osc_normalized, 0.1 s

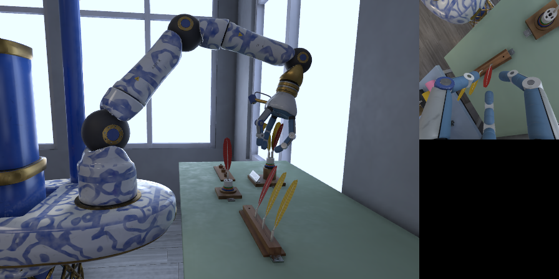R 484 23 218, -36 -15 -92, 84 38 -39, 42, tips 0 -29 147, 25 15 147, -25 15 147. Base. Camera 224 -685 345, 13 98 -16, 99 -13 2

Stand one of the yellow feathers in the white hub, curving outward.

[0.041, -0.136, -0.017, -0.004, 0.005, -0.152, 0.41, 0.000, 0.000, 0.000, 0.000, 0.000, 0.000, 0.000, 0.000, 0.000, 0.000, 0.000, 0.000]
